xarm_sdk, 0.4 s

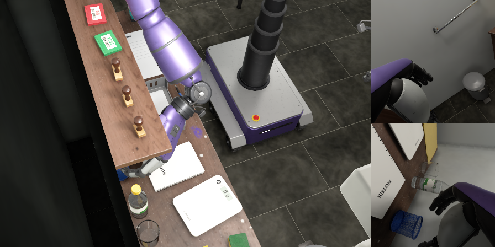R 615 -925 151, -30 -79 -53, 94 -35 -1, 106, tips 26 16 218, 41 148 219, 11 148 220, -17 70 116, -37 68 104. L 789 -15 298, 0 0 -100, -100 0 0, 168, tips 26 19 216, 37 -182 218, 7 -183 219, -22 -184 213, -49 -181 180. Camera 1341 -1041 1506, -49 22 -85, 36 93 3
right.set_servo_cartesian([614.7, -925.4, 150.7, -178.9, 57.8, 70.7])
right.set_gripper_position(536)
right.move_thumb(26.1, 15.7, 217.9)
right.move_index(41.4, 147.5, 219.3)
right.move_middle(10.9, 148.4, 219.7)
right.move_ring(-17.1, 70.2, 115.5)
right.move_little(-37.4, 68.2, 104.5)
left.set_servo_cartesian([788.8, -14.7, 297.9, -179.7, -0.1, -89.8])
left.set_gripper_position(850)
left.move_thumb(26.4, 18.6, 216.2)
left.move_index(36.8, -182.5, 218.3)
left.move_middle(7.0, -183.1, 219.2)
left.move_ring(-21.9, -183.9, 212.8)
left.move_little(-49.0, -180.9, 180.0)

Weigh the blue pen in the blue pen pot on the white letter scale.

right.set_servo_cartesian([621.1, -936.1, 141.2, -179.6, 59.9, 70.6])
right.set_gripper_position(537)
right.move_thumb(26.3, 15.5, 217.9)
right.move_middle(10.9, 148.6, 219.7)
right.move_ring(-17.2, 70.3, 115.7)
right.move_little(-36.4, 68.5, 104.2)
left.set_servo_cartesian([788.8, -14.6, 297.8, -180.0, 0.0, -89.9])
